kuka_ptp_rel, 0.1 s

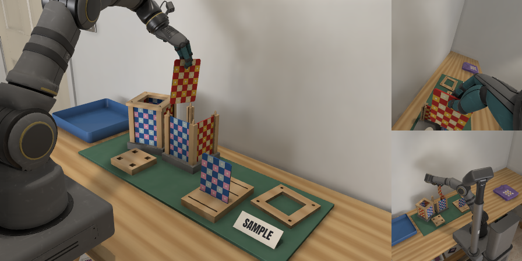R joints -11 32 17 67 129 -92 -39, 562 53 327, 40 -10 -91, -24 -97 0, 0, tips 13 33 104, 18 44 106, 3 45 105. Torso joints 575. Base. Camera -167 -582 559, 71 58 -41, 64 -77 3

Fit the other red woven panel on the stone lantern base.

PTP_REL {A1 -0.76, A2 1.96, A3 0.54, A4 -2.34, A5 -0.82, A6 1.00, A7 -2.14}
